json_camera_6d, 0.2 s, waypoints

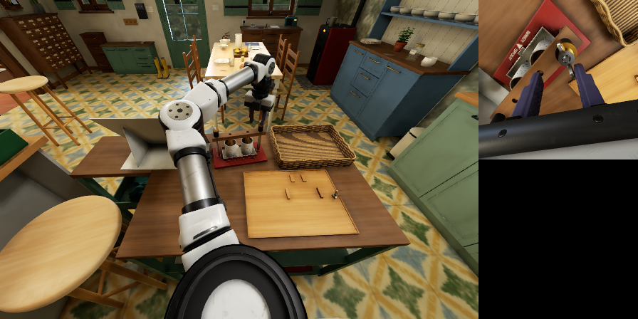R 79 -168 708, -1 68 74, 91 30 -27, 42. Base. Camera 609, 0 -68 -73
{"arm": {"position": [0.079, -0.168, 0.708], "rotation": [0.405, -0.669, 0.623, 0.914, 0.305, -0.267], "gripper": 0.042}, "base": [0.000, 0.000, 0.000]}

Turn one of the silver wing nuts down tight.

{"arm": {"position": [0.057, -0.173, 0.712], "rotation": [0.299, -0.693, 0.656, 0.954, 0.225, -0.197], "gripper": 0.042}, "base": [0.000, 0.000, 0.000]}
